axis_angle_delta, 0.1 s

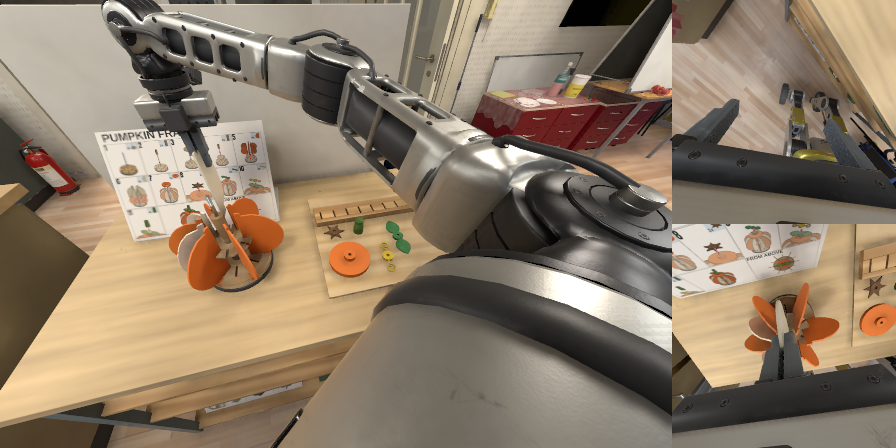R 580 -189 273, 0 0 -100, -57 -82 0, 3. L 280 250 302, 0 0 -100, 0 -100 0, 110. Base. Head -48 45. Camera 95 -60 508, 47 -52 -71, -74 -67 0

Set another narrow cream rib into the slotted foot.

right position: 0.0 -0.1 -2.3; rotation: 0.85 -0.47 -0.24 0.2; gripper: 0.0
left position: 0.0 0.0 0.0
base: 0.0 0.0 0.0
